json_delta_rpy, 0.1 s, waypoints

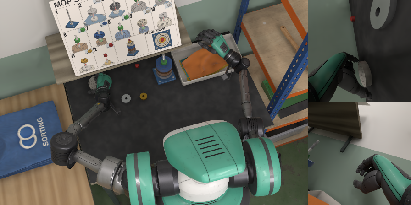R 710 -119 134, 62 71 -34, 27 21 94, 20, tips 15 29 124, 21 64 125, 4 65 125, -12 64 122, -28 67 109. L 618 377 21, 47 60 -65, -79 62 0, 67, tips 15 9 124, 15 -103 125, 7 -43 74, -10 -40 66, -21 -39 59. Base. Camera -278 143 1709, 41 -1 -91, -12 -99 -4

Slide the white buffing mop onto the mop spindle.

{"right": {"position": {"x": 0.3, "y": 0.2, "z": -0.1}, "rotation": {"roll": -0.4, "pitch": 0.6, "yaw": -0.1}, "grip": 0.20, "thumb": {"thumb_x": 0.0, "thumb_y": -0.1, "thumb_z": 0.4}, "index": {"index_x": 0.0, "index_y": 0.2, "index_z": 0.0}, "middle": {"middle_x": 0.0, "middle_y": 0.1, "middle_z": 0.0}, "ring": {"ring_x": 0.0, "ring_y": 0.2, "ring_z": 0.1}, "little": {"little_x": 0.1, "little_y": -0.1, "little_z": 0.0}}, "left": {"position": {"x": 0.3, "y": 0.1, "z": -4.3}, "rotation": {"roll": 0.2, "pitch": -0.1, "yaw": -0.8}, "thumb": {"thumb_x": 0.4, "thumb_y": 0.2, "thumb_z": -0.3}, "index": {"index_x": 0.0, "index_y": 0.0, "index_z": 0.2}, "middle": {"middle_x": 0.0, "middle_y": 0.0, "middle_z": 0.1}, "ring": {"ring_x": 0.0, "ring_y": 0.0, "ring_z": 0.1}, "little": {"little_x": 0.8, "little_y": -0.1, "little_z": -0.9}}, "base": {"forward": -0.1, "left": -0.3, "turn_left": 0.0}}
